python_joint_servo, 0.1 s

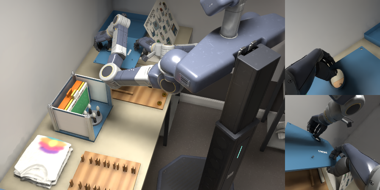R joints 3 48 -74 101 -19 -92 71, 516 54 1051, 52 -1 -86, 86 0 52, 31, tips 15 24 125, 24 70 125, 6 70 126, -10 40 66, -22 39 60. L joints 22 71 -65 70 26 -88 71, 667 179 1046, 9 -5 -100, -83 -56 -5, 17, tips 15 -31 124, 20 -63 125, 4 -63 125, -12 -62 122, -28 -60 109. Torso joints 648. Base. Camera -521 824 2055, 55 -42 -72, -61 -80 0
right.servo_j([0.050, 0.833, -1.299, 1.756, -0.334, -1.614, 1.236])
right.gripper.move(0.031)
right.move_thumb(0.015, 0.024, 0.125)
right.move_index(0.024, 0.070, 0.125)
right.move_middle(0.006, 0.070, 0.126)
right.move_ring(-0.010, 0.040, 0.066)
right.move_little(-0.022, 0.039, 0.060)
left.servo_j([0.392, 1.236, -1.141, 1.222, 0.455, -1.528, 1.240])
left.gripper.move(0.017)
left.move_thumb(0.015, -0.031, 0.124)
left.move_index(0.020, -0.063, 0.125)
left.move_middle(0.004, -0.063, 0.125)
left.move_ring(-0.012, -0.062, 0.122)
left.move_little(-0.028, -0.060, 0.109)
torso.move(0.648)
base.move(0.000, 0.000, 0.000)

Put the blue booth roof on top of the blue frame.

right.servo_j([0.044, 0.835, -1.297, 1.756, -0.336, -1.618, 1.237])
right.gripper.move(0.027)
right.move_thumb(0.017, 0.028, 0.124)
right.move_index(0.024, 0.070, 0.126)
right.move_little(-0.021, 0.039, 0.060)
left.servo_j([0.395, 1.235, -1.141, 1.227, 0.454, -1.532, 1.243])
left.gripper.move(0.002)
left.move_thumb(0.016, -0.046, 0.119)
left.move_index(0.020, -0.053, 0.122)
left.move_middle(0.004, -0.058, 0.123)
left.move_ring(-0.012, -0.058, 0.120)
base.move(-0.002, 0.003, 0.000)
